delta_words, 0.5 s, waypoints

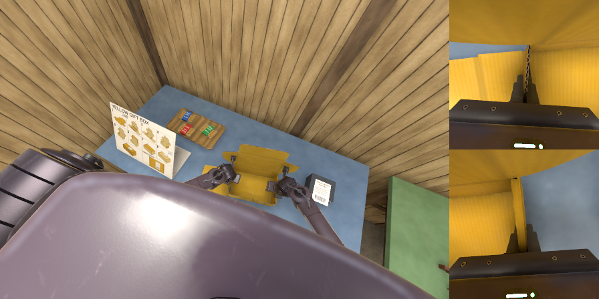R 260 853 227, 5 98 20, 97 0 -24, 9. L 33 862 298, 10 96 25, 92 0 -38, 3. Base. Camera 879, 0 88 48, 100 0 0

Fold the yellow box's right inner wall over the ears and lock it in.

R right 1 down 4 away 11 tipaway 13 tipright 3 close 1 L left 1 down 7 near 2 tipnear 1 cw 1 close 3 B500500500
